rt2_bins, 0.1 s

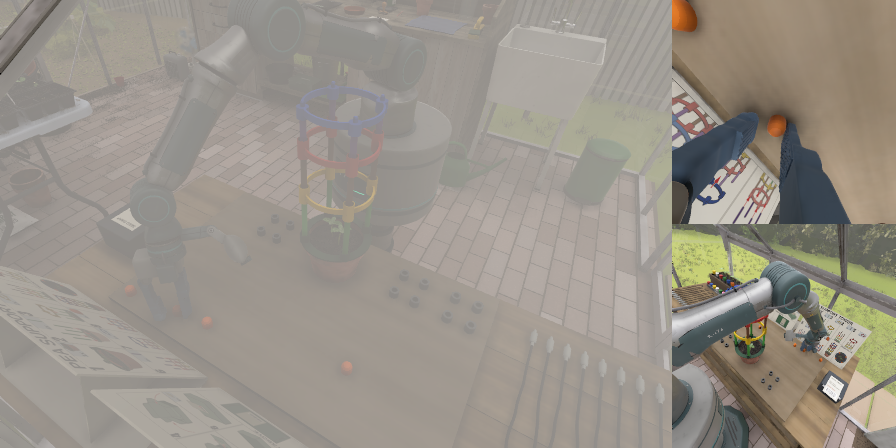R 726 21 849, 13 23 -97, -85 53 1, 33. Base. Camera 885 570 1533, -57 -49 -66, -68 73 4

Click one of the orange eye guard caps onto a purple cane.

0 128 128 128 128 128 128 255 128 128 128
